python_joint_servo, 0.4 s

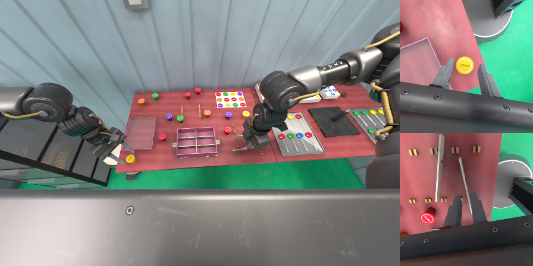R joints 97 30 -114 134 -71 -9 86, 374 -211 66, -1 0 -100, -97 -25 0, 18. L joints 98 63 -119 134 -59 4 -144, 318 304 66, -17 -29 -94, -86 51 0, 45. Torso joints 718. Base. Head 0 60. Camera 117 -1 598, 50 0 -86, 0 -100 0
right.servo_j([1.690, 0.528, -1.994, 2.331, -1.232, -0.165, 1.498])
right.gripper.move(0.018)
left.servo_j([1.705, 1.099, -2.076, 2.331, -1.035, 0.065, -2.510])
left.gripper.move(0.045)
torso.move(0.718)
base.move(0.000, 0.000, 0.000)
head.move(-0.001, 1.041)

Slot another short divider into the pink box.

right.servo_j([1.689, 0.541, -1.997, 2.339, -1.232, -0.176, 1.512])
